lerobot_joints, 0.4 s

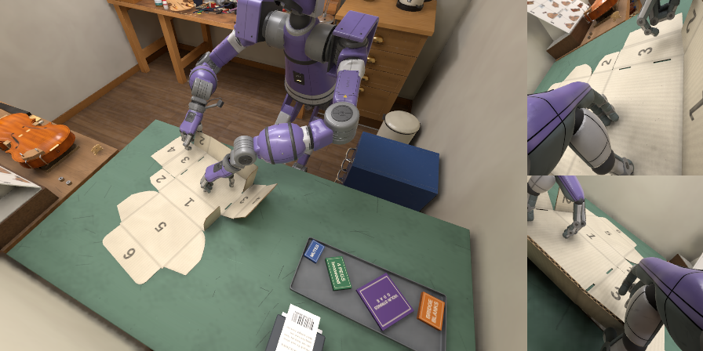R joints 44 49 -27 122 26 -66 36, 508 -208 28, 17 3 -98, 97 15 17, 34, tips 15 13 109, 16 81 110, 6 44 75, -10 40 66. L joints 107 24 -95 76 85 -42 -5, 597 -3 17, -1 1 -100, -56 83 1, 59, tips 15 -8 124, 21 -81 125, 4 -83 125, -13 -86 122. Torso joints 400. Base. Camera 933 406 747, -50 -33 -80, -55 83 0
{"right_j1.pos": 44.1, "right_j2.pos": 48.7, "right_j3.pos": -26.7, "right_j4.pos": 122.4, "right_j5.pos": 26.5, "right_j6.pos": -66.2, "right_j7.pos": 36.2, "right_grip.pos": 36, "right_thumb_x.pos": 15.1, "right_thumb_y.pos": 13.1, "right_thumb_z.pos": 109.4, "right_index_x.pos": 15.6, "right_index_y.pos": 80.6, "right_index_z.pos": 110.4, "right_middle_x.pos": 6.1, "right_middle_y.pos": 43.9, "right_middle_z.pos": 74.6, "right_ring_x.pos": -10.4, "right_ring_y.pos": 40.0, "right_ring_z.pos": 66.3, "left_j1.pos": 106.7, "left_j2.pos": 24.3, "left_j3.pos": -95.0, "left_j4.pos": 75.5, "left_j5.pos": 84.6, "left_j6.pos": -41.8, "left_j7.pos": -4.6, "left_grip.pos": 62, "left_thumb_x.pos": 14.7, "left_thumb_y.pos": -7.8, "left_thumb_z.pos": 124.4, "left_index_x.pos": 20.9, "left_index_y.pos": -81.4, "left_index_z.pos": 124.9, "left_middle_x.pos": 4.2, "left_middle_y.pos": -82.9, "left_middle_z.pos": 124.6, "left_ring_x.pos": -12.7, "left_ring_y.pos": -86.3, "left_ring_z.pos": 121.6, "t1.pos": 399.8, "forward.pos": 0.0, "left.pos": 0.0, "turn_left.pos": 0.0}

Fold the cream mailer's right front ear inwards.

{"right_j1.pos": 56.3, "right_j2.pos": 47.5, "right_j3.pos": -31.6, "right_j4.pos": 110.8, "right_j5.pos": 44.3, "right_j6.pos": -59.4, "right_j7.pos": 15.9, "right_grip.pos": 35, "right_thumb_x.pos": 15.2, "right_thumb_y.pos": 13.2, "right_thumb_z.pos": 109.4, "right_index_x.pos": 15.5, "right_index_y.pos": 79.9, "right_index_z.pos": 110.7, "right_middle_x.pos": 6.5, "right_middle_y.pos": 43.7, "right_middle_z.pos": 74.4, "right_ring_x.pos": -10.4, "right_ring_y.pos": 40.0, "right_ring_z.pos": 66.4, "left_j1.pos": 106.0, "left_j2.pos": 22.7, "left_j3.pos": -95.9, "left_j4.pos": 73.1, "left_j5.pos": 84.8, "left_j6.pos": -43.1, "left_j7.pos": -5.4, "left_grip.pos": 71, "left_thumb_x.pos": 14.8, "left_thumb_y.pos": -8.2, "left_thumb_z.pos": 124.4, "left_index_x.pos": 20.9, "left_index_y.pos": -92.1, "left_index_z.pos": 125.1, "left_middle_x.pos": 4.2, "left_middle_y.pos": -90.0, "left_middle_z.pos": 125.7, "left_ring_x.pos": -12.7, "left_ring_y.pos": -85.9, "left_ring_z.pos": 121.6, "t1.pos": 399.2, "forward.pos": -0.1, "left.pos": 0.0, "turn_left.pos": 0.0}
